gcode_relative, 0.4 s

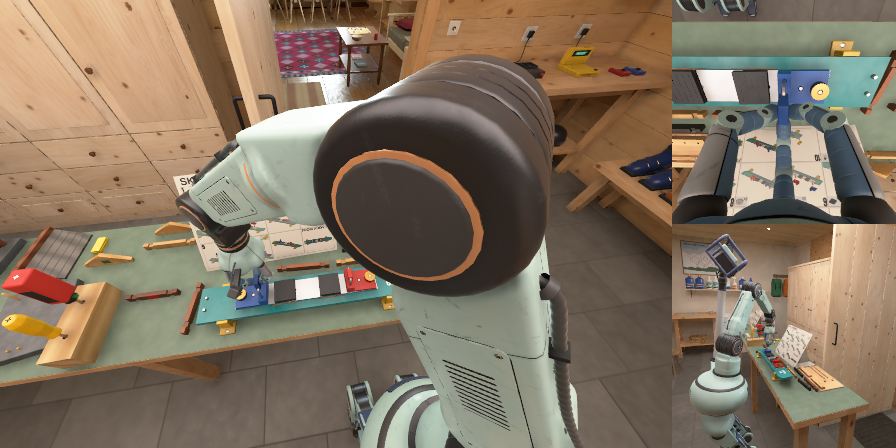R 323 352 154, -3 -1 -100, 50 87 -3, 8, tips 0 -14 146, 11 5 146, -9 5 145. Base. Head -9 52. Camera 47 199 678, 61 -9 -78, -15 -99 0

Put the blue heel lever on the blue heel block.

G91 G1 X0.2 Y0.1 Z-9.6 A0.0 B0.0 C0.0 S0.0
